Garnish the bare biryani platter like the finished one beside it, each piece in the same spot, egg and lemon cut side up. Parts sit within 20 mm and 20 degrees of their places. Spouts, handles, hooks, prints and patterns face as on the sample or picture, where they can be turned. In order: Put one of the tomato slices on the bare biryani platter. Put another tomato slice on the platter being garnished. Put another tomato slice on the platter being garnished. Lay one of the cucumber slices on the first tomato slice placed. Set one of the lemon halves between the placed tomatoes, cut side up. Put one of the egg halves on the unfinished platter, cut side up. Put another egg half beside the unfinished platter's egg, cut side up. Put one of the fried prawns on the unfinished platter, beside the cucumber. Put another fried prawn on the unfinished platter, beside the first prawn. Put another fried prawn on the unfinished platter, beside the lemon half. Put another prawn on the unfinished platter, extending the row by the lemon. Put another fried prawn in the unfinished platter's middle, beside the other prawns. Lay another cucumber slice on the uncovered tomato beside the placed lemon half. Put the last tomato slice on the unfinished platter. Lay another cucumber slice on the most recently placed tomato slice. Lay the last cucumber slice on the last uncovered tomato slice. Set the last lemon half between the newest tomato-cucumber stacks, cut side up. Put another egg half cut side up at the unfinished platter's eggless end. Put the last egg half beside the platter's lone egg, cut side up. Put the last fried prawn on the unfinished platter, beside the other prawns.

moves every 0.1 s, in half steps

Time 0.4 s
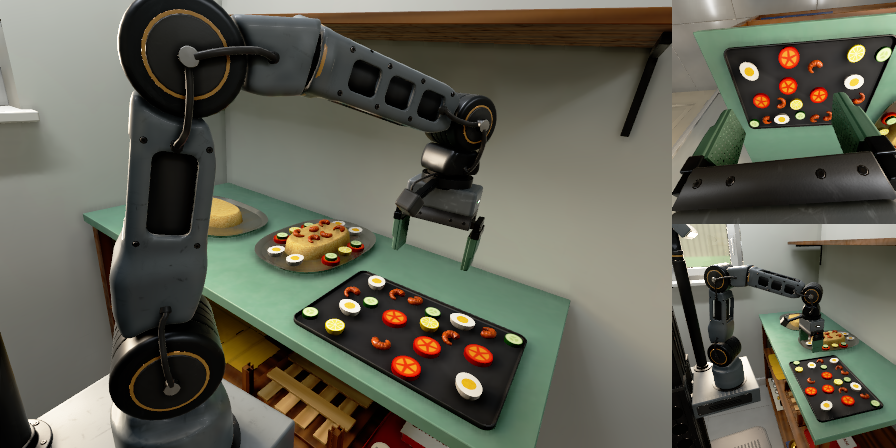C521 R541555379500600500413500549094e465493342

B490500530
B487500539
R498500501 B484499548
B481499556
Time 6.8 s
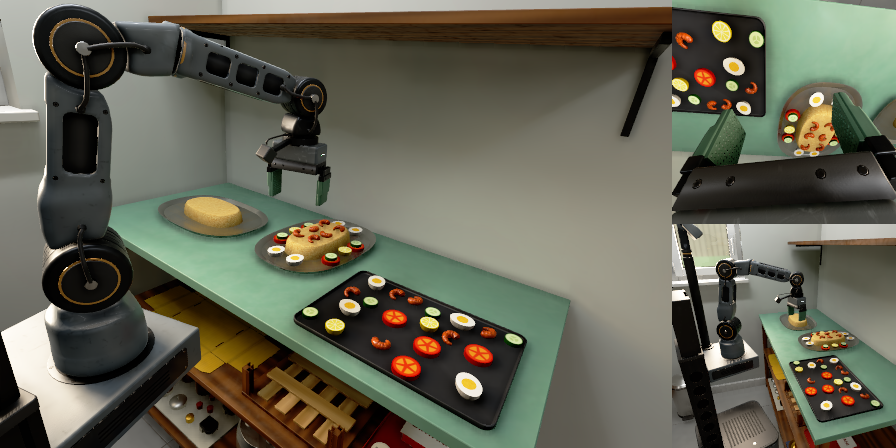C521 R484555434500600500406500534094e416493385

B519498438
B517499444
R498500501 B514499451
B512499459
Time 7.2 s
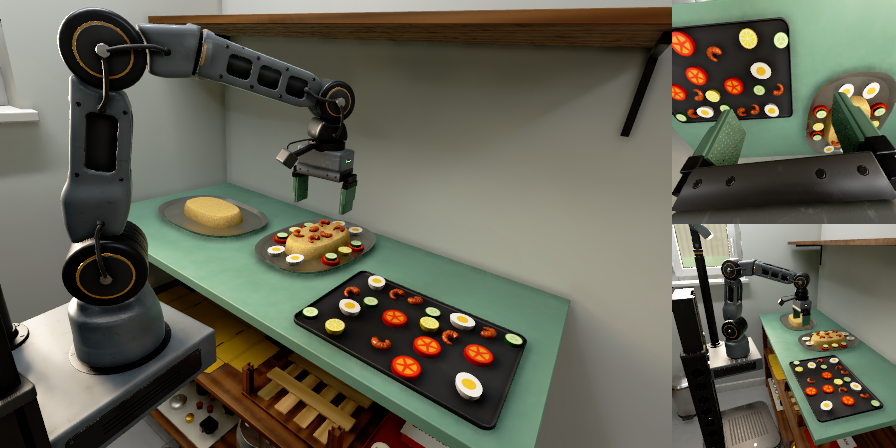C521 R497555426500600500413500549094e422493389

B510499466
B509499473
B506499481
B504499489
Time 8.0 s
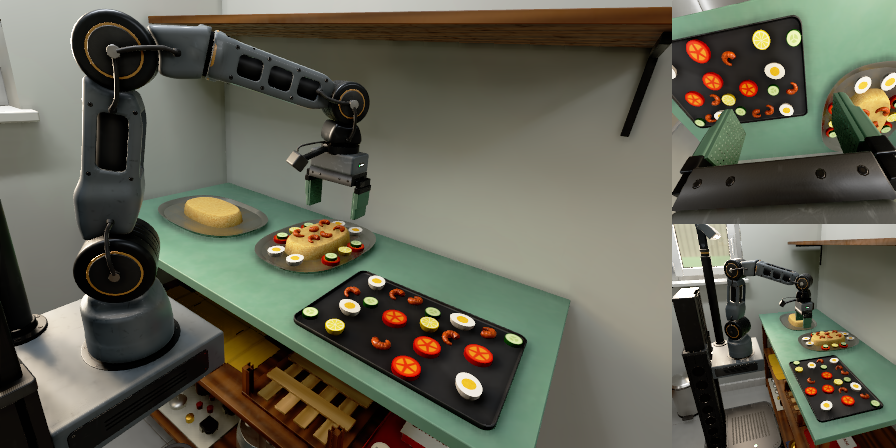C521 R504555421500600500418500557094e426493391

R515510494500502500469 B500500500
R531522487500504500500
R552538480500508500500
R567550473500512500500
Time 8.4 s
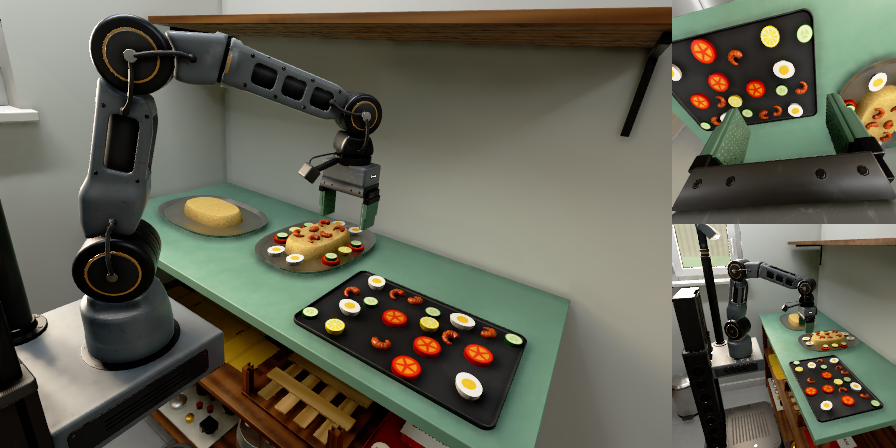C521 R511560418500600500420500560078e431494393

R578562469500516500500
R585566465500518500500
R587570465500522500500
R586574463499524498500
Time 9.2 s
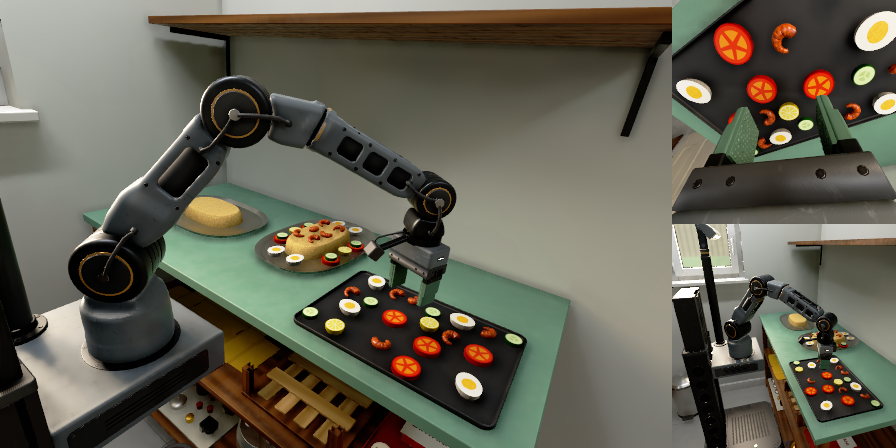C521 R545591404499600500442499581063e465509394

R563582475499518498500
R550574480499514498500
R533558486499508498500
R520540491499504498500
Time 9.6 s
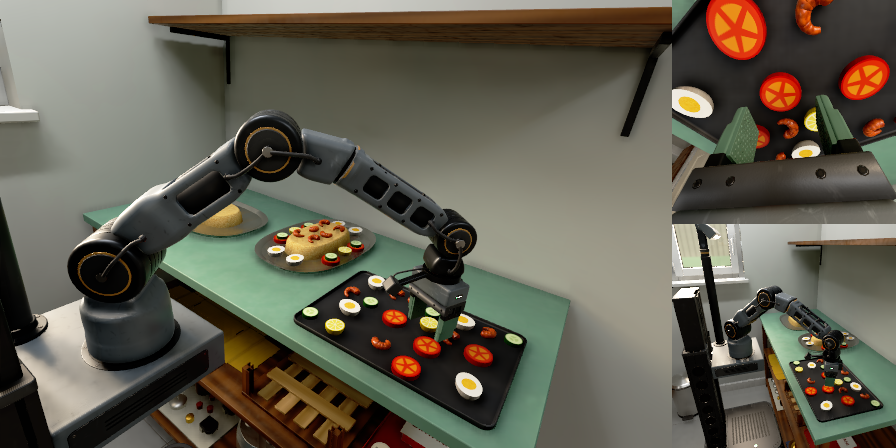C521 R555605401500600500449500586063e477521393

R509520496
R502506499500502500500
hold
hold
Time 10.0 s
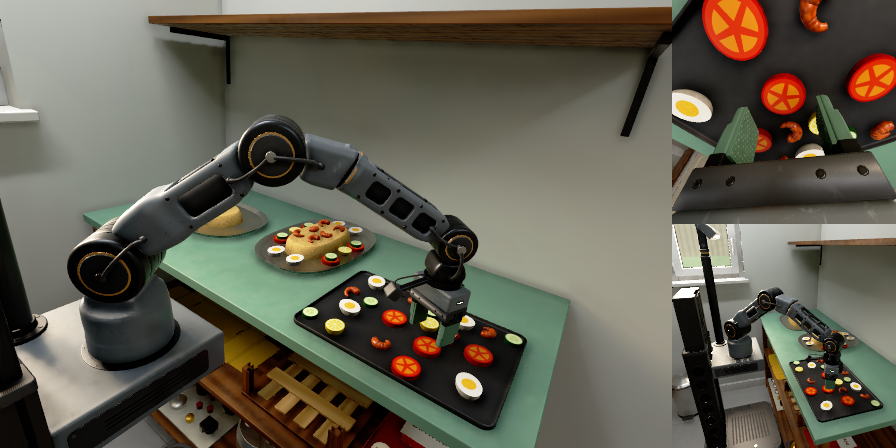C521 R555606400500600500450500586063e478522393

R500514500
R500528500
R500538500
R500536500
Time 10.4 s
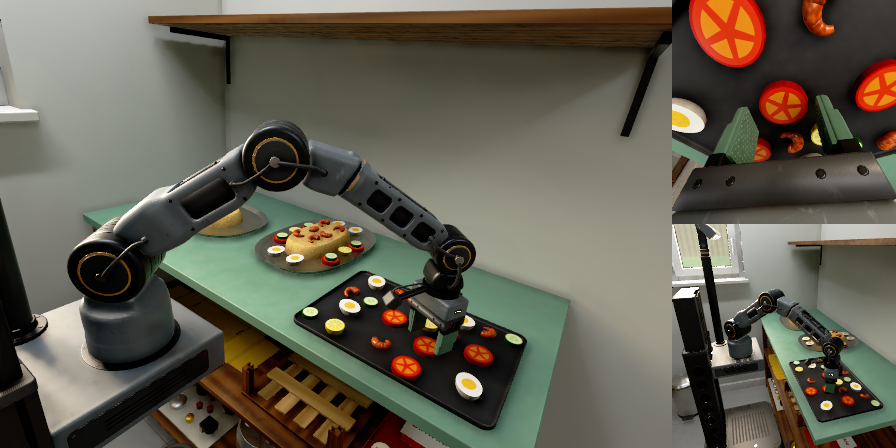C521 R555612400500600500450500586063e480524393

R500530500
R500522500
R500516500
R500510500
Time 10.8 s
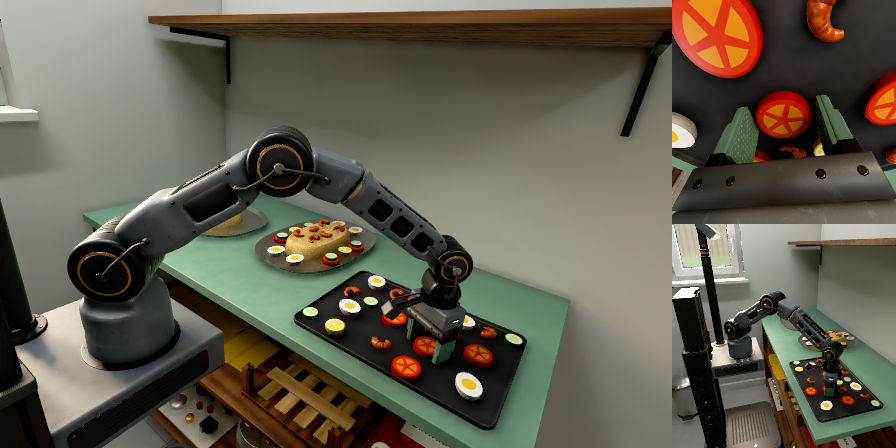C521 R555616400500600500450500586063e481526393

R500504500
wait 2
R500500500500500500497
R500496500
hold
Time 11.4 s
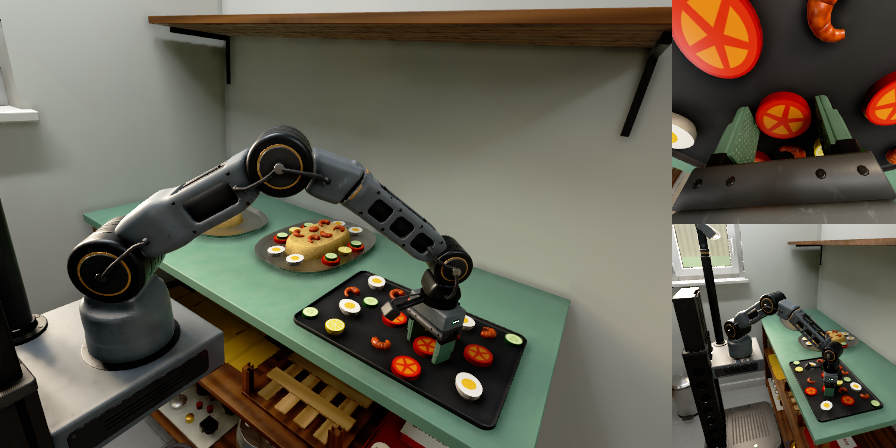C521 R556616400500600500450500586061e481526393

R500498500500500500497
hold
R500500500500500500497
hold
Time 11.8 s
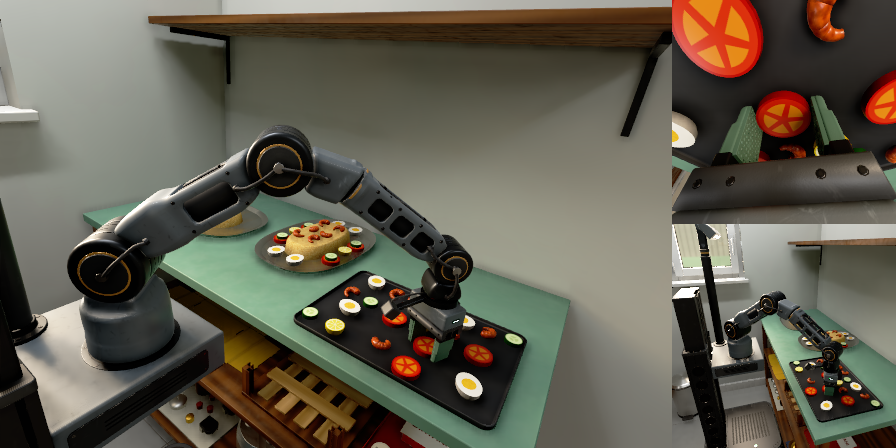C521 R556616400500600500450500586054e481526393

R500500500500500500497
hold
hold
hold
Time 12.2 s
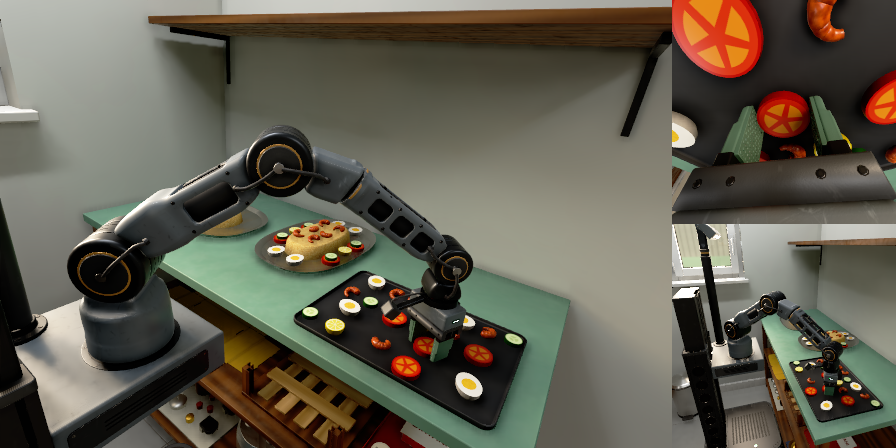C521 R556616400500600500450500586051e481526393

R500500500500500500497
R500500500500500500496
hold
hold
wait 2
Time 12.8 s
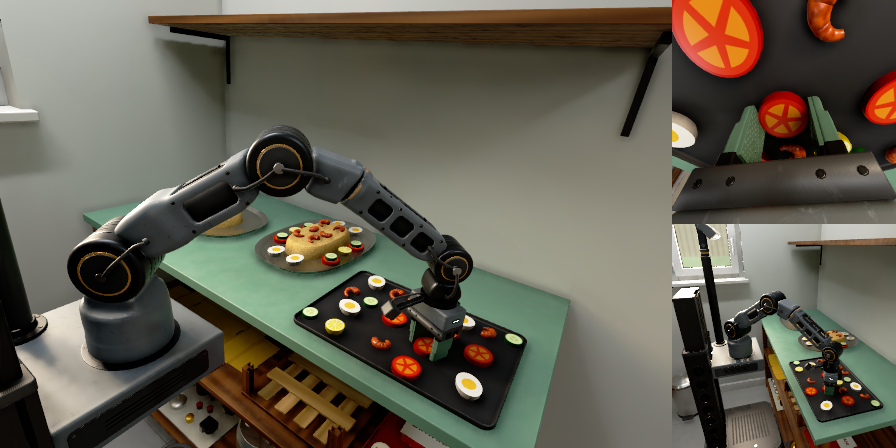C521 R556616400500600500450500586048e481526393

R498500501500500500497
R498500501500500500496
R500500500500500500509
R500500500500500500497
R500500500500500500496
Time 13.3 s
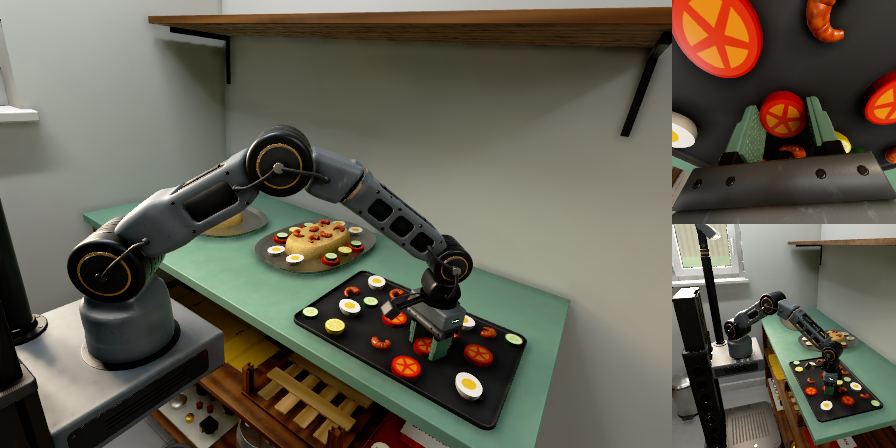C521 R555616400500600500450500586045e481526393

R500500500500500500509
hold
R500500500500500500497
R500500500500500500496
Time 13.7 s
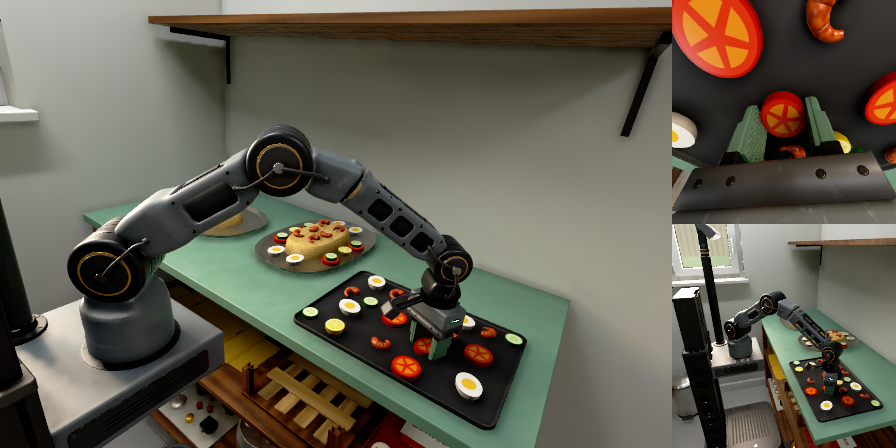C521 R555616400500600500450500586043e481526393

R500500500500500500509
hold
R500500500500500500497
hold
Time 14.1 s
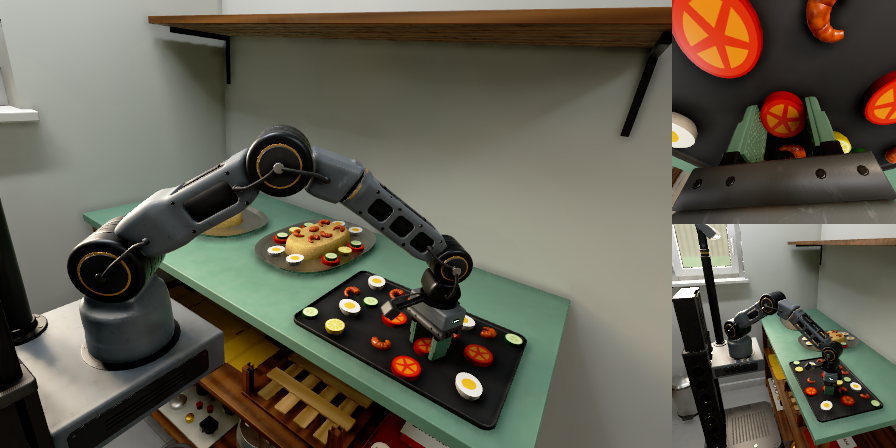C521 R555616400500600500450500586044e481526393

hold
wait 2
R500500500500500500509
hold
hold
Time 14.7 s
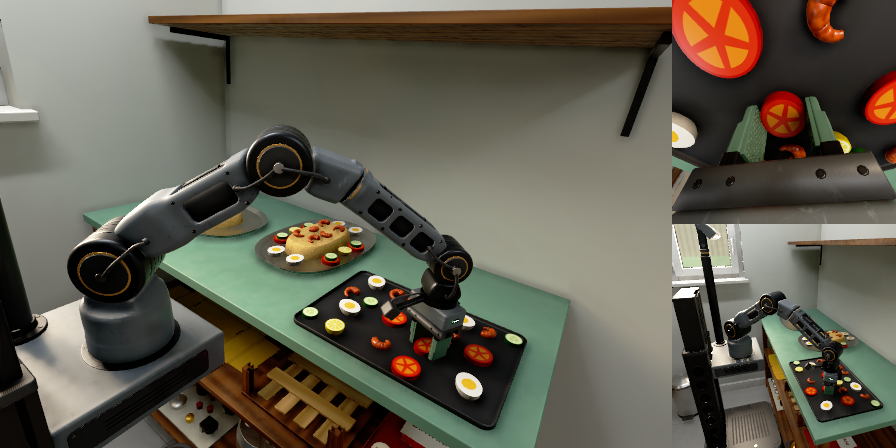C521 R555616400500600500450500586043e481526393

R500500500500500500497
hold
hold
hold
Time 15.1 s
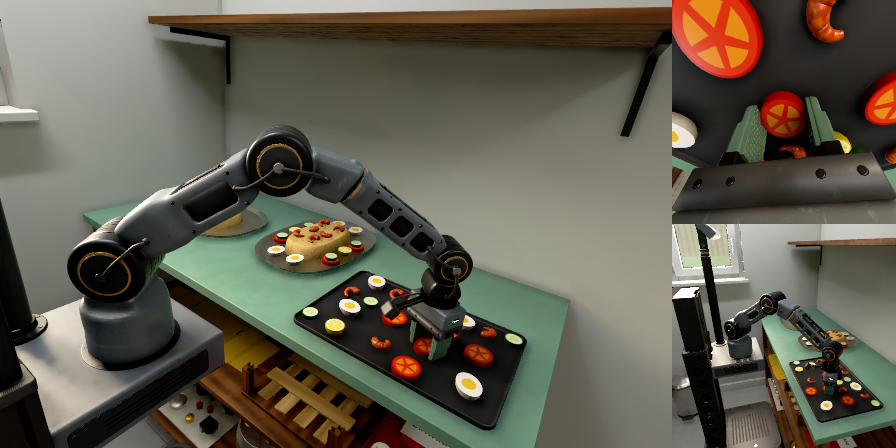C521 R555616400500600500450500586043e481526393

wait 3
R500498500500500500496
R500498500500500500509
hold
R500500500
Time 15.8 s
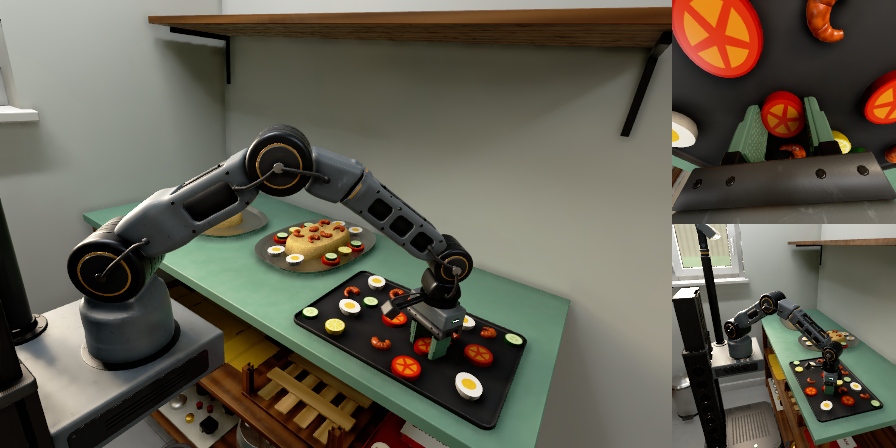C521 R555616400500600500450500586042e481526393

R500500500500500500509
hold
hold
R498482501500500500509
R492462506500498500500
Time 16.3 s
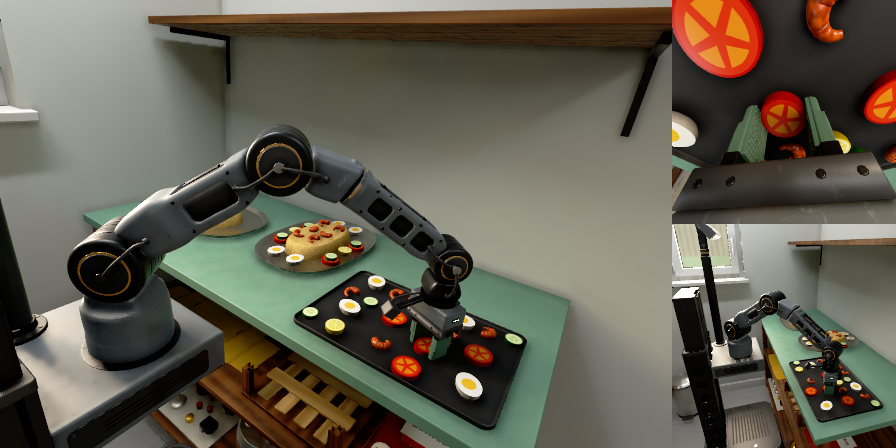C521 R555615400500600500450500586043e481526393

R470450526500496500500
R444452546500494500500
R419464565500492500500
R406478575500490500500
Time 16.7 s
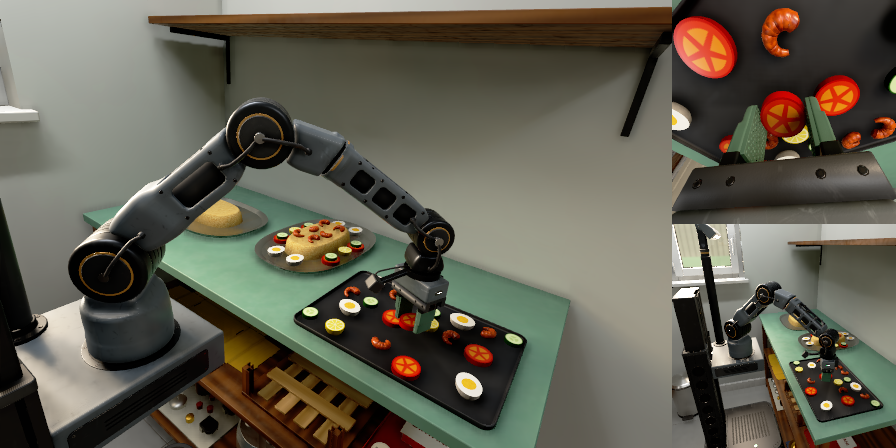C521 R545605408501600500446500584043e471515396

R400490580501490502500
R400496580501488502500
R400500580501486502500
R400500580500486500500
